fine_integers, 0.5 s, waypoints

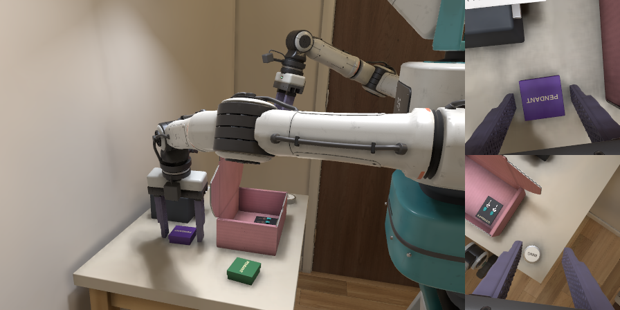R 436 -347 1047, 18 11 -98, 50 -87 0, 58. L 587 -20 837, 2 -17 -99, -99 -13 0, 79. Base. Camera 218 682 1258, 31 -91 -27, -94 -33 2
43575,-34696,104655,-29658,-7943,-3094,5833,58650,-1988,83731,22755,-19870,1955,7896,0,0,0

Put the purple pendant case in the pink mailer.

43575,-34694,104652,-29657,-7944,-3093,5833,58647,-1992,83726,22707,-19834,2054,5237,3,1,0
